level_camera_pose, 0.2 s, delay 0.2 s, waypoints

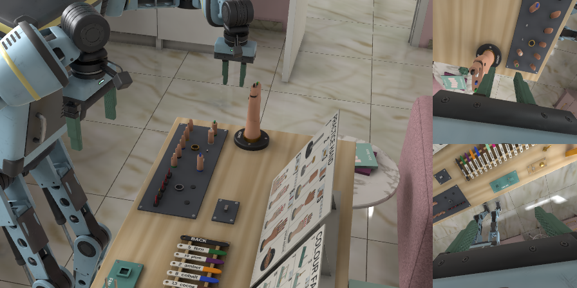R -212 671 1036, 0 100 0, -39 0 -92, 110. L 79 879 1627, 0 100 0, -98 0 21, 37. Base. Camera 1100, 2 56 83, 100 -3 0
R447668509500600500461500408110 L520720657500600500402500521037 B500500500

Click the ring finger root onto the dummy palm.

L507737658500600500402500521037
